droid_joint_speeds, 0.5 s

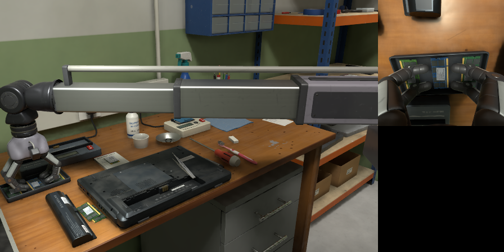R joints -3 254 261 0 -90 -43, 1044 47 3, 0 0 -100, 70 71 0, 36, tips 18 -28 130, 18 25 130, -18 25 130, -18 -26 131. Torso joints 669. Camera 554 769 463, 10 -93 -36, -99 -10 -1

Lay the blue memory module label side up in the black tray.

[0.00, 0.000, 0.000, 0.00, 0.00, 0.00, 0.72, 0.000, 0.003, -0.001, 0.000, 0.000, 0.000, 0.000, 0.000, 0.002, 0.000, 0.004, -0.001, 0.100]
